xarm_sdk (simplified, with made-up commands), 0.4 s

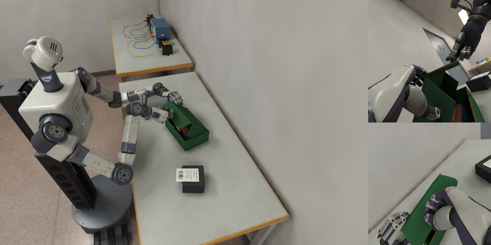R 553 84 1024, 44 78 -46, 77 -58 -25, 0, tips 16 44 122, 23 55 124, 6 53 123, -10 41 64, -22 39 58. L 595 189 962, 38 -79 -48, -31 38 -87, 73, tips 14 -2 125, 21 -92 125, 4 -90 126, -13 -85 121, -27 -87 109. Base. Camera 538 -845 1807, 8 72 -69, 99 -11 0
right.set_servo_cartesian([552.9, 84.2, 1023.7, -151.0, -58.6, 27.6])
right.set_gripper_position(0)
right.move_thumb(15.6, 44.3, 121.5)
right.move_index(22.8, 54.8, 123.9)
right.move_middle(5.8, 52.9, 122.8)
right.move_ring(-9.7, 40.5, 64.1)
right.move_little(-21.5, 39.4, 57.8)
left.set_servo_cartesian([595.2, 189.2, 962.4, -119.1, -5.9, -150.9])
left.set_gripper_position(651)
left.move_thumb(14.5, -2.2, 124.8)
left.move_index(21.1, -91.7, 125.2)
left.move_middle(4.0, -89.6, 125.5)
left.move_ring(-12.7, -85.1, 121.4)
left.move_little(-27.5, -86.8, 109.3)
base.move(0.0, 0.0, 0.0)

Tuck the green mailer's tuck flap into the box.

right.set_servo_cartesian([556.0, 84.8, 1012.7, -151.1, -58.5, 27.6])
right.set_gripper_position(56)
right.move_thumb(15.4, 36.3, 124.1)
right.move_index(24.1, 57.3, 125.5)
right.move_middle(6.9, 58.5, 125.9)
right.move_ring(-10.0, 40.2, 66.0)
right.move_little(-21.4, 38.8, 59.7)
left.set_servo_cartesian([600.1, 196.6, 969.7, -119.0, -5.9, -151.0])
left.set_gripper_position(638)
left.move_thumb(14.5, -3.3, 124.9)
left.move_index(21.3, -89.8, 125.4)
left.move_middle(4.0, -89.8, 125.6)
left.move_ring(-12.7, -84.9, 121.3)
left.move_little(-27.5, -86.9, 109.3)
base.move(0.0, 0.1, 0.0)
